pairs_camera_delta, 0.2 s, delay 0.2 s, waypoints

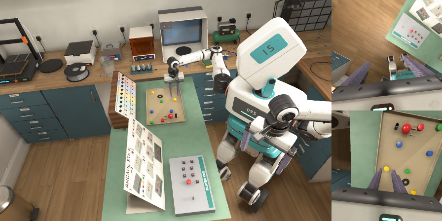R 63 -116 1588, 7 70 71, -99 11 -1, 35. L 345 172 815, 7 69 72, -70 -48 53, 128. Base. Camera 1951, -7 -69 -72

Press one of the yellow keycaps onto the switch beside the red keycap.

R: position x=+1 y=+7 z=+11 rotation rx=+0.4 ry=+0.3 rz=+0.3 | L: position x=+0 y=+0 z=+0 rotation rx=+0.0 ry=+0.1 rz=+0.0 | base forward=+0 left=+0 turn_left=+0.0
